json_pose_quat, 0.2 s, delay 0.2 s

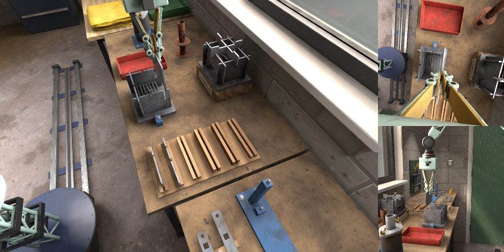R 780 167 1027, 1 -1 -100, 100 0 1, 4. Camera 679 -438 1429, 19 55 -81, 93 -37 -3
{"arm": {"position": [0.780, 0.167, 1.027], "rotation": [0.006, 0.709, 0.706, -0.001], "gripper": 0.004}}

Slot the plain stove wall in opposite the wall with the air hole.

{"arm": {"position": [0.777, 0.172, 1.025], "rotation": [0.000, 0.709, 0.706, -0.001], "gripper": 0.000}}
